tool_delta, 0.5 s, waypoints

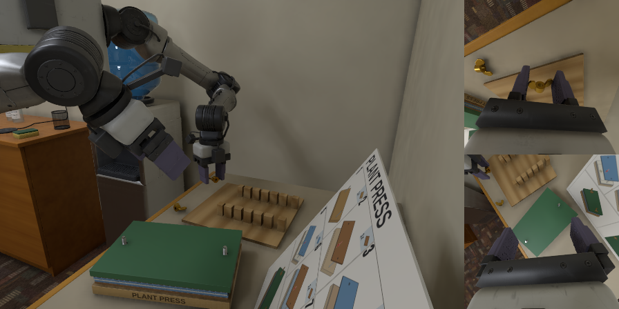R -113 147 429, 45 78 43, 67 2 -74, 94. L -57 333 790, 0 100 0, 84 0 55, 41. Base. Camera 392, 0 32 95, 100 0 0

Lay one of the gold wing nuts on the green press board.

L461457478477488562491
